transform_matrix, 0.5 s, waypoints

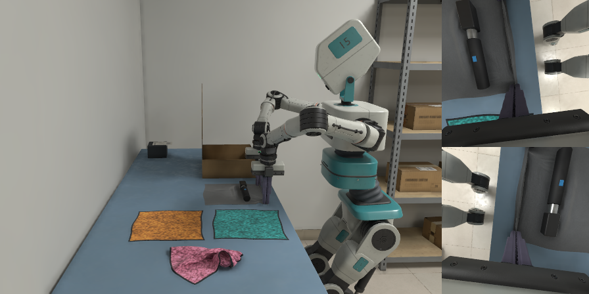R 423 -83 14, 1 5 -100, 100 5 1, 2. L 412 141 14, 1 -6 -100, -100 -5 -1, 2. Base. Camera 587 1659 611, 1 -97 -24, -100 -1 0
right matrix: -0.049 0.999 0.007 0.423 0.998 0.049 0.051 -0.083 0.050 0.009 -0.999 0.014; gripper: 0.002
left matrix: 0.053 -0.999 0.012 0.412 -0.997 -0.053 -0.056 0.141 0.056 -0.009 -0.998 0.014; gripper: 0.002
base: 0.000 0.000 0.000

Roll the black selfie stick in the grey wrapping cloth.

right matrix: -0.049 0.999 -0.007 0.424 0.998 0.049 0.046 -0.083 0.046 -0.005 -0.999 0.025; gripper: 0.001
left matrix: 0.054 -0.999 -0.002 0.413 -0.997 -0.054 -0.053 0.142 0.053 0.005 -0.999 0.024; gripper: 0.000
